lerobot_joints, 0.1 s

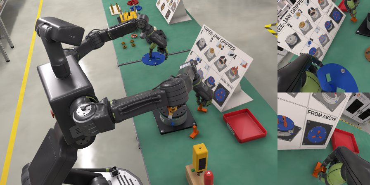R joints 99 19 -117 74 -100 73 -78, 596 -134 52, -15 14 -98, 71 -67 -21, 2, tips 15 35 125, 16 59 126, 6 44 73, -10 40 64, -21 39 58. L joints 76 45 -59 85 77 -82 0, 563 231 151, -14 9 -99, -80 57 17, 48, tips 15 -4 125, 15 -90 126, 6 -45 63, -10 -43 56, -22 -42 51. Torso joints 362. Base. Camera -37 -978 1003, 27 73 -63, 89 -44 -12
{"right_j1.pos": 99.3, "right_j2.pos": 18.7, "right_j3.pos": -116.8, "right_j4.pos": 73.6, "right_j5.pos": -100.4, "right_j6.pos": 73.1, "right_j7.pos": -78.0, "right_grip.pos": 2, "right_thumb_x.pos": 14.9, "right_thumb_y.pos": 34.6, "right_thumb_z.pos": 124.7, "right_index_x.pos": 15.7, "right_index_y.pos": 58.9, "right_index_z.pos": 125.6, "right_middle_x.pos": 6.4, "right_middle_y.pos": 43.7, "right_middle_z.pos": 72.6, "right_ring_x.pos": -9.7, "right_ring_y.pos": 40.0, "right_ring_z.pos": 64.2, "right_little_x.pos": -21.1, "right_little_y.pos": 38.9, "right_little_z.pos": 58.1, "left_j1.pos": 75.6, "left_j2.pos": 44.6, "left_j3.pos": -59.2, "left_j4.pos": 85.2, "left_j5.pos": 77.2, "left_j6.pos": -81.7, "left_j7.pos": 0.4, "left_grip.pos": 50, "left_thumb_x.pos": 15.1, "left_thumb_y.pos": -3.9, "left_thumb_z.pos": 124.9, "left_index_x.pos": 14.9, "left_index_y.pos": -89.7, "left_index_z.pos": 125.5, "left_middle_x.pos": 6.3, "left_middle_y.pos": -44.7, "left_middle_z.pos": 62.8, "left_ring_x.pos": -10.4, "left_ring_y.pos": -42.7, "left_ring_z.pos": 56.3, "left_little_x.pos": -21.8, "left_little_y.pos": -41.6, "left_little_z.pos": 51.4, "t1.pos": 361.6, "forward.pos": 0.0, "left.pos": 0.0, "turn_left.pos": 0.0}

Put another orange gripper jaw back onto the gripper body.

{"right_j1.pos": 100.8, "right_j2.pos": 19.0, "right_j3.pos": -116.1, "right_j4.pos": 74.2, "right_j5.pos": -99.6, "right_j6.pos": 74.4, "right_j7.pos": -78.5, "right_grip.pos": 0, "right_thumb_x.pos": 16.0, "right_thumb_y.pos": 47.4, "right_thumb_z.pos": 121.0, "right_index_x.pos": 17.6, "right_index_y.pos": 47.0, "right_index_z.pos": 121.8, "right_middle_x.pos": 6.4, "right_middle_y.pos": 43.7, "right_middle_z.pos": 69.8, "right_ring_x.pos": -9.7, "right_ring_y.pos": 40.0, "right_ring_z.pos": 61.4, "right_little_x.pos": -20.2, "right_little_y.pos": 39.4, "right_little_z.pos": 55.2, "left_j1.pos": 75.8, "left_j2.pos": 44.5, "left_j3.pos": -59.2, "left_j4.pos": 85.2, "left_j5.pos": 77.2, "left_j6.pos": -81.9, "left_j7.pos": 0.4, "left_grip.pos": 35, "left_thumb_x.pos": 15.8, "left_thumb_y.pos": -24.1, "left_thumb_z.pos": 124.6, "left_index_x.pos": 16.1, "left_index_y.pos": -68.3, "left_index_z.pos": 124.6, "left_middle_x.pos": 6.3, "left_middle_y.pos": -44.8, "left_middle_z.pos": 62.7, "left_ring_x.pos": -10.6, "left_ring_y.pos": -43.0, "left_ring_z.pos": 56.1, "left_little_x.pos": -21.2, "left_little_y.pos": -40.9, "left_little_z.pos": 51.5, "t1.pos": 361.7, "forward.pos": 0.1, "left.pos": 0.0, "turn_left.pos": 0.0}
